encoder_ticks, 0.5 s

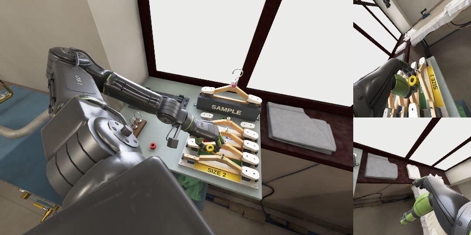R joints 94 27 -65 87 -120 96 -129, 578 -113 399, 0 0 -100, 100 0 0, 96, tips 15 -12 123, 21 106 124, 4 106 125, -13 107 122, -28 104 102. L joints 30 90 -63 133 51 -15 18, 349 240 132, 19 -18 -97, -71 66 -26, 21, tips 15 -29 124, 24 -65 125, 6 -64 125, -10 -42 56, -22 -42 51. Torso joints 469. Base. Head 54 48. Camera 69 66 640, 39 54 -74, 81 -59 0
3117,2356,1314,3036,686,3145,586,96,15,-12,123,21,106,124,4,106,125,-13,107,122,-28,104,102,2387,3075,1329,3559,2629,1883,2247,21,15,-29,124,24,-65,125,6,-64,125,-10,-42,56,-22,-42,51,469,0,0,2048,2663,2591

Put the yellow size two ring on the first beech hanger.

3118,2356,1314,3038,686,3145,587,96,15,-12,123,21,106,124,4,106,125,-13,107,122,-28,104,102,2386,2965,1404,3478,3052,1806,1766,5,16,-36,122,23,-59,124,6,-62,124,-11,-42,56,-21,-41,51,469,0,0,2048,2663,2591
